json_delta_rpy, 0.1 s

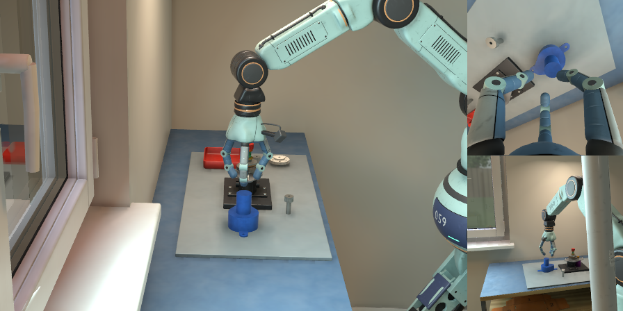R 565 -80 130, 0 0 -100, 100 9 0, 44, tips 0 -30 146, 26 15 146, -26 15 146. Base. Camera 1174 1484 781, -33 -88 -34, -94 34 3

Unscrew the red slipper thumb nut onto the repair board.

{"arm": {"position": {"x": -3.0, "y": -8.3, "z": 4.0}, "rotation": {"roll": 0.0, "pitch": -0.1, "yaw": -11.8}, "grip": 0.26, "thumb": {"thumb_x": 0.0, "thumb_y": -3.9, "thumb_z": 1.0}, "index": {"index_x": 4.9, "index_y": 2.9, "index_z": 2.0}, "middle": {"middle_x": -4.9, "middle_y": 2.9, "middle_z": 2.0}}}
